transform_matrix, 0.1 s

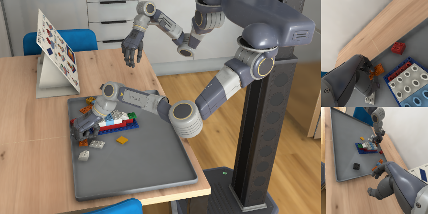R 382 -289 141, 0 0 -100, 70 71 0, 36, tips 15 21 124, 23 73 126, 6 72 126, -10 40 66, -21 39 60. L 636 53 9, 1 0 -100, -100 2 -1, 5, tips 18 -33 106, 18 -61 107, 6 -43 74, -10 -40 66, -21 -39 60. Base. Camera 664 1242 907, -21 -81 -54, -97 24 2
right matrix: -0.710 0.704 0.000 0.382 0.704 0.710 -0.001 -0.289 -0.001 -0.001 -1.000 0.141; gripper: 0.036; thumb: 0.015 0.021 0.124; index: 0.023 0.073 0.126; middle: 0.006 0.072 0.126; ring: -0.010 0.040 0.066; little: -0.021 0.039 0.060
left matrix: -0.019 -1.000 0.008 0.636 -1.000 0.019 0.002 0.053 -0.002 -0.008 -1.000 0.009; gripper: 0.005; thumb: 0.018 -0.033 0.106; index: 0.018 -0.061 0.107; middle: 0.006 -0.043 0.074; ring: -0.010 -0.040 0.066; little: -0.021 -0.039 0.060
base: 0.000 0.000 0.000

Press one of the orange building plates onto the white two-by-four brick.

right ring: -0.010 0.040 0.065
left matrix: -0.021 -1.000 0.003 0.631 -1.000 0.021 0.003 0.046 -0.003 -0.003 -1.000 0.006; thumb: 0.018 -0.032 0.106; little: -0.021 -0.040 0.059
